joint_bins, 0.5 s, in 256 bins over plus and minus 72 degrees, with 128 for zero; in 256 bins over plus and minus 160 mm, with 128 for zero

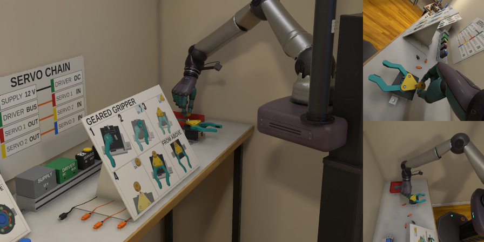R joints 22 64 28 66 9 69 -118, 594 33 101, 0 0 -100, -32 95 0, 9, tips 15 30 124, 15 63 125, 6 45 63, -10 43 56, -22 42 51. Torso joints 737. Base. Camera -795 1275 650, 72 -63 -30, -66 -75 -1

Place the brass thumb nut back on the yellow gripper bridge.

128 129 129 127 126 131 125 0 128 128 128 128 128 128 128 128 128 128 128 128 128 128 128 128 128 128 128
